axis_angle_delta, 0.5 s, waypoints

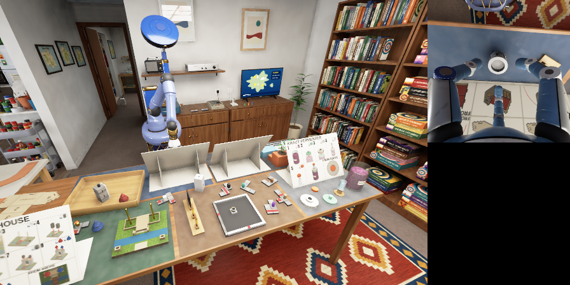R 397 101 71, 0 -1 -100, 46 89 -1, 68, tips 0 -42 147, 36 21 146, -36 21 147. Base. Camera 1598 16 801, -84 28 -47, 32 95 -2

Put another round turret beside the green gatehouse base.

position: 0.4 0.3 -3.3; gripper: 5.8; thumb: 0.0 0.6 -0.1; index: -0.6 -0.3 -0.1; middle: 0.7 -0.4 -0.2
base: 0.0 0.0 0.0
